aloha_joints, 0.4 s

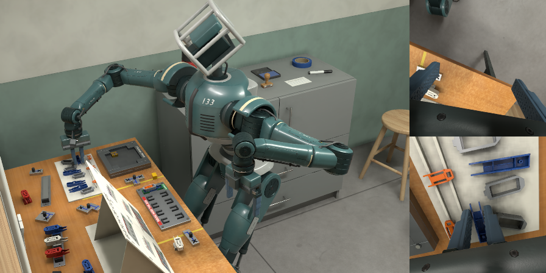R joints 80 71 -92 96 -95 79 -49, 444 -403 825, 0 0 -100, 97 -26 0, 19. L joints 103 102 -84 135 -79 105 -146, 255 389 977, 0 0 -100, 0 100 0, 110. Torso joints 338. Base. Camera 1107 1306 1942, -53 -68 -50, -78 62 -2
[1.790, 1.781, -1.465, 2.357, -1.372, 1.828, -2.542, 1.00, 1.393, 1.231, -1.597, 1.677, -1.652, 1.380, -0.854, 0.18, 0.338, 0.000, 0.000, 0.000]

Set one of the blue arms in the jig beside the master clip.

[1.790, 1.781, -1.465, 2.357, -1.372, 1.828, -2.542, 1.00, 1.393, 1.231, -1.597, 1.677, -1.652, 1.380, -0.854, 0.11, 0.338, 0.000, 0.000, 0.000]
